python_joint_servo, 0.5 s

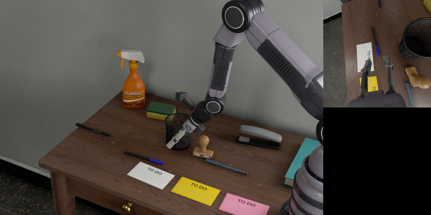R joints -30 52 122 -29 -30 -166, 377 276 98, 33 47 -82, 73 -67 -9, 32. Camera -758 697 972, 80 -27 -53, -31 -95 2
arm.servo_j([-0.531, 0.908, 2.131, -0.500, -0.519, -2.898])
arm.gripper.move(0.032)

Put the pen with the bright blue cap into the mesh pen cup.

arm.servo_j([-0.513, 1.000, 2.071, -0.509, -0.565, -2.906])
